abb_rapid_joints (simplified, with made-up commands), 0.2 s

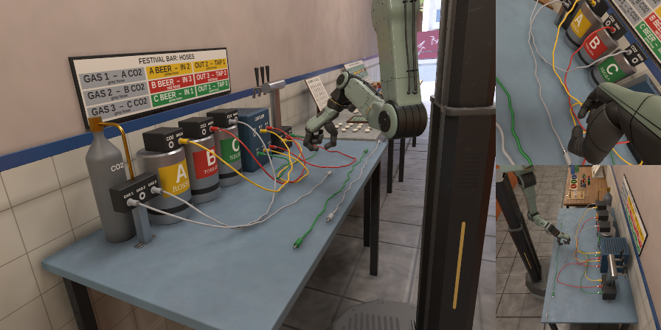R joints 64 -19 128 28 -92 -74, 282 -207 936, -7 -17 -98, 97 21 -10, 8, tips 22 37 129, 23 76 131, 8 52 90, -14 49 80. Torso joints 788. Base. Camera 130 1064 1309, 32 -90 -31, -95 -31 -9
MoveAbsJ [64.0,-19.4,127.9,28.2,-92.2,-74.2], v10, fine, tool0;
g_MoveTo 7.8;
Set_thumb [22.2,37.1,128.6];
Set_index [23.5,76.0,130.7];
Set_middle [8.3,52.0,89.7];
Set_ring [-13.6,48.7,79.7];
Set_torso [788.0];
Set_base [0.0,0.0,0.0];

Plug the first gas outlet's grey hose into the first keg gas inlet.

MoveAbsJ [67.4,-22.3,125.1,25.8,-77.3,-77.8], v300, fine, tool0;
g_MoveTo 7.5;
Set_thumb [22.1,37.2,128.6];
Set_index [23.3,75.4,130.6];
Set_middle [8.3,52.1,89.8];
Set_ring [-13.6,48.7,79.8];
